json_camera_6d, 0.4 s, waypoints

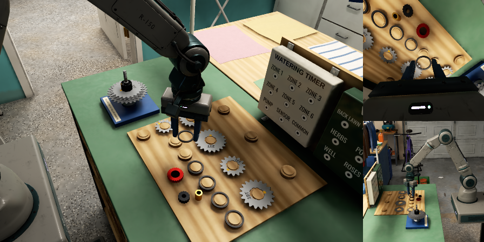R 11 32 720, -1 74 67, -96 -19 19, 43. Base. Camera 1461, 1 -74 -67
{"arm": {"position": [0.011, 0.032, 0.720], "rotation": [-0.271, 0.646, -0.713, -0.962, -0.189, 0.195], "gripper": 0.043}, "base": [0.000, 0.000, 0.000]}

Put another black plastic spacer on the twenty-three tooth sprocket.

{"arm": {"position": [-0.022, -0.060, 0.693], "rotation": [-0.272, 0.644, -0.715, -0.962, -0.191, 0.194], "gripper": 0.034}, "base": [0.000, 0.000, 0.000]}
